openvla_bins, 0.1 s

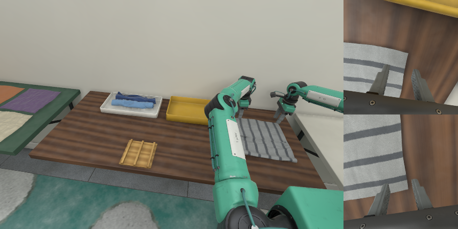R 626 26 1058, -12 77 63, 16 -61 77, 41. L 408 -3 1080, 6 78 62, 11 -63 77, 41. Base. Camera 698, 4 -78 -62

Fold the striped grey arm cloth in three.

128 130 130 128 128 128 94 127 130 130 128 127 127 95 128 128 128
